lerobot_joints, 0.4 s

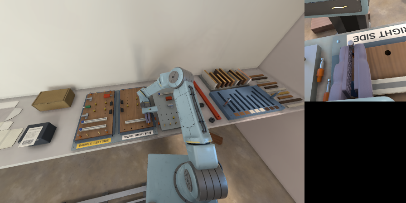R joints -6 63 35 93 -40 119 -7, 370 225 48, -92 -20 -33, -21 98 0, 5. Torso joints 487. Base. Head 2 49. Camera 17 187 655, 65 2 -76, 3 -100 0
{"j1.pos": -6.3, "j2.pos": 63.0, "j3.pos": 35.0, "j4.pos": 93.4, "j5.pos": -40.5, "j6.pos": 118.8, "j7.pos": -7.5, "grip.pos": 7, "t1.pos": 487.5, "forward.pos": 0.0, "left.pos": 0.0, "turn_left.pos": 0.0, "pan.pos": 1.5, "tilt.pos": 49.4}

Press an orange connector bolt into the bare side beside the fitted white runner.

{"j1.pos": -6.5, "j2.pos": 63.7, "j3.pos": 34.5, "j4.pos": 93.0, "j5.pos": -40.5, "j6.pos": 117.8, "j7.pos": -7.2, "grip.pos": 0, "t1.pos": 487.4, "forward.pos": 0.0, "left.pos": 0.0, "turn_left.pos": 0.0, "pan.pos": 1.4, "tilt.pos": 49.4}
